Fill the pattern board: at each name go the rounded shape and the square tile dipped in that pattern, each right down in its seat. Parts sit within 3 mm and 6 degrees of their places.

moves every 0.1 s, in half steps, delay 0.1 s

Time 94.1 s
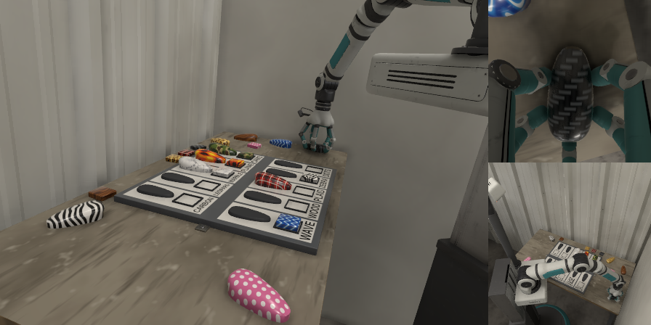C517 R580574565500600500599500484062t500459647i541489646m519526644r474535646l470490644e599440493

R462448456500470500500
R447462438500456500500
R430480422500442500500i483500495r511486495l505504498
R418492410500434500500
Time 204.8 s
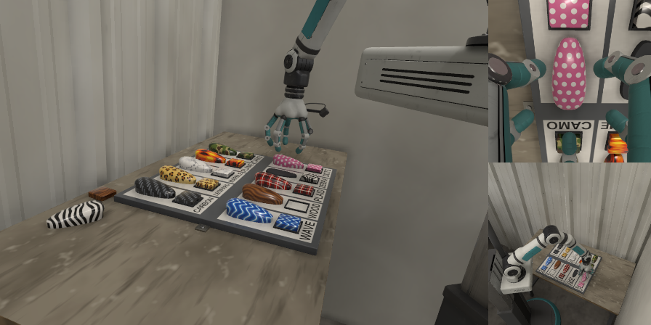C517 R540560500500600500404500472087t500449646i549484647m530542646r469541646l452484646e568416445

B501530500
B500519500
hold
hold
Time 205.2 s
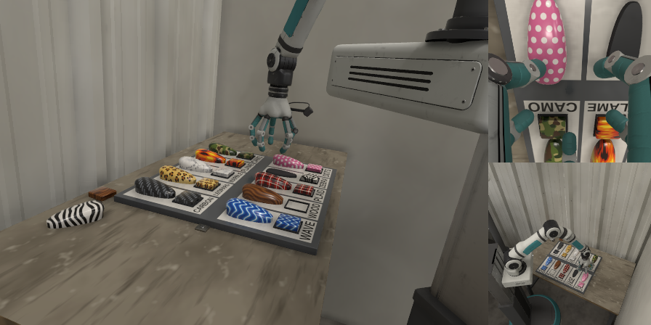C517 R527560497501600500404501471087t500449646i549484647m530542646r469541646l452484646e557416442

hold
hold
hold
hold
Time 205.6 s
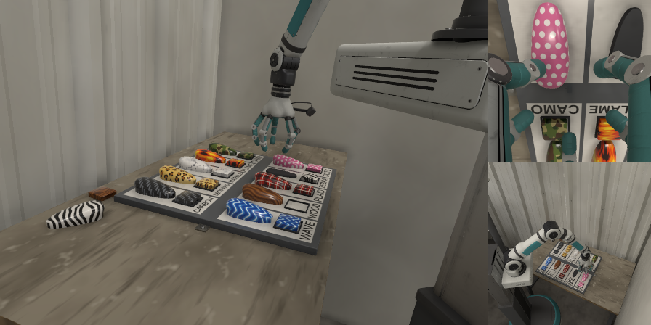C517 R529560498500600500404500472087t500449646i549484647m530542646r469541646l452484646e558416442

hold
hold
R496494492500504500500t500499500i501499500m501501500r500501500l498499500
R484488480500510500500
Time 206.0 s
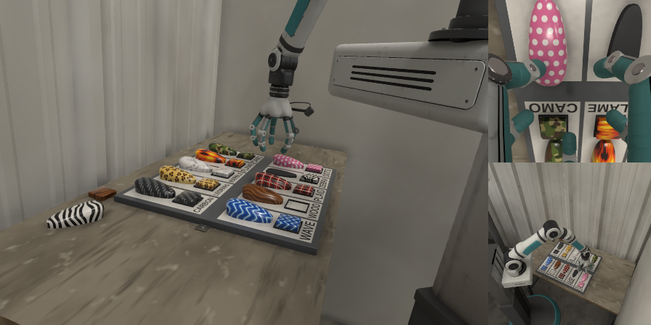C517 R528560497500600500404500472087t500449646i549484647m530542646r469541646l452484646e557416442

R467486463500520500500
R452486449500530500500
R434492430500540500500
R420496415500548500500
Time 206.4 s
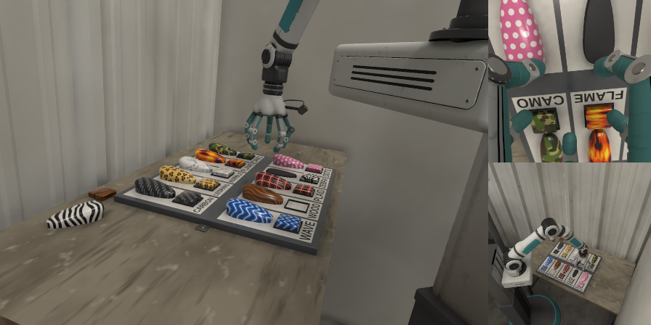C517 R521558490500600500401500486088t500448646i550484646m531542646r469542646l450484646e554413438

R412498408500552500500
R409498406499554502500
R409498406499556502500
R409498406499558502500
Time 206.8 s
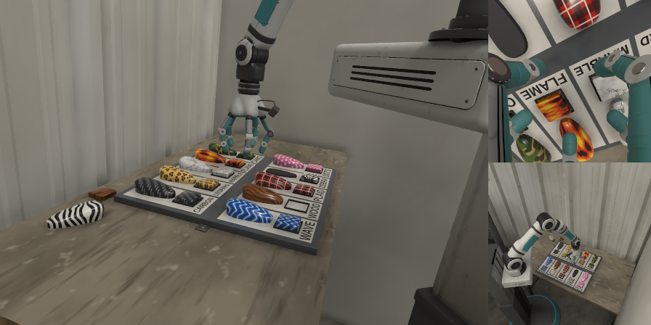C517 R502557471501600500403501523088t500448646i550483646m531542646r469542646l450484646e543412428

R407498405499556502500
R409498403499556502500
R409498403500556500500
R409498406500556500500
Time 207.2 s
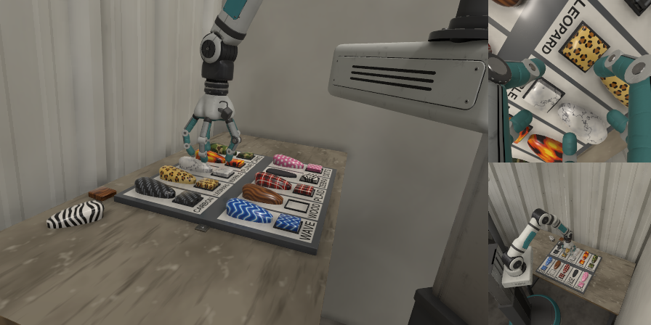C517 R482557451500600500421500561088t500448646i550483646m531542646r469542646l450484646e532413417

R409498406501556503500
R409498406501556503500
R409500403499556502500
R407506405499556502500
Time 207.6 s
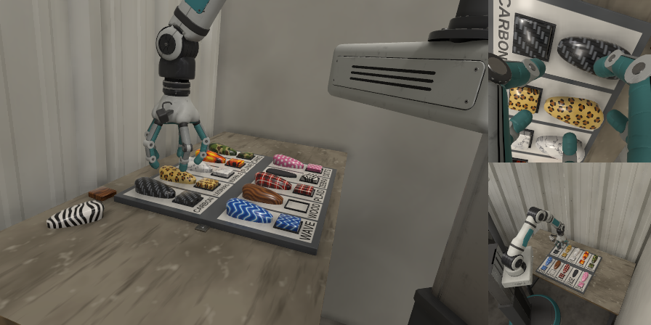C517 R461558431500600501452500588088t500448646i550483646m531542646r469542646l450484646e522417405

R409520406499556502500
R411534407499556502500
R418546414499550502500
R427552425499544502500
